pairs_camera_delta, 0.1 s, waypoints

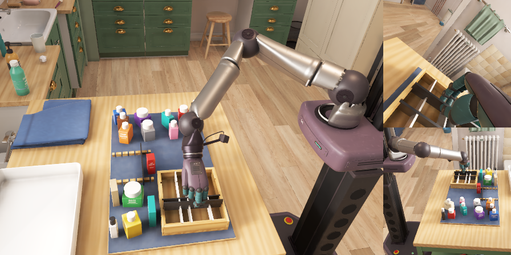R 20 225 989, -7 84 53, 19 53 -82, 0, tips 15 38 123, 24 53 125, 6 53 125, -10 43 56, -22 42 51. Base. Camera 872, 6 -78 -63

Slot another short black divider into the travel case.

position x=+1 y=+3 z=+2 rotation rx=-0.2 ry=+0.2 rz=+0.4 grip=+1 thumb thumb_x=+1 thumb_y=+8 thumb_z=-3 index index_x=-1 index_y=-4 index_z=-2 middle middle_x=+0 middle_y=-4 middle_z=-2 ring ring_x=+1 ring_y=+0 ring_z=+1 little little_x=+1 little_y=-1 little_z=+1 | base forward=+1 left=+0 turn_left=+0.0
